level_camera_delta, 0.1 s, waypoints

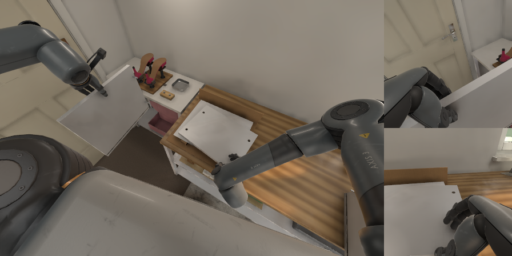R 171 645 227, -27 82 51, 87 -2 50, 45, tips 17 16 123, 26 77 125, 6 78 125, -15 79 121. L -363 376 417, 13 97 22, 88 0 -48, 12, tips 17 -32 123, 25 -61 124, 6 -60 126, -14 -60 120. Base. Head 18 57. Camera 1476, 0 84 55, 100 0 0

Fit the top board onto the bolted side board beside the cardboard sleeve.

R493502472499501501499t500500500i500500500m500500500r500496500 L501495498500500501488t505467485i499517494m500513494r499502499 B500500500 E499500
